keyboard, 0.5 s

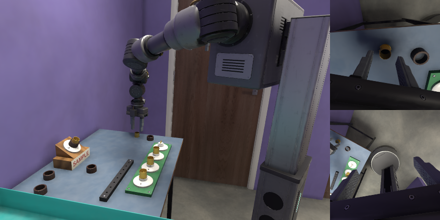R 188 -31 1232, 0 100 0, 84 0 53, 110. L -136 403 1085, -1 100 0, 88 0 -48, 46. Camera 453, 1 26 97, 100 -4 0

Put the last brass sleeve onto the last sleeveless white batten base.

L> d1 f25
